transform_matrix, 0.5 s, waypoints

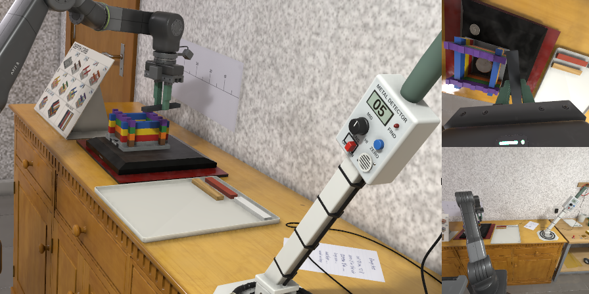R 663 210 189, 0 -1 -100, 38 -93 1, 21. Base. Camera -39 -1327 559, 49 83 -27, 87 -48 10
matrix: 0.926 0.379 -0.003 0.663 0.379 -0.925 -0.011 0.210 -0.007 0.009 -1.000 0.189; gripper: 0.021
base: 0.000 0.000 0.000

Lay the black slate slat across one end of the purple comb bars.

matrix: 0.999 0.032 -0.001 0.644 0.032 -0.999 -0.003 0.347 -0.001 0.003 -1.000 0.177; gripper: 0.013
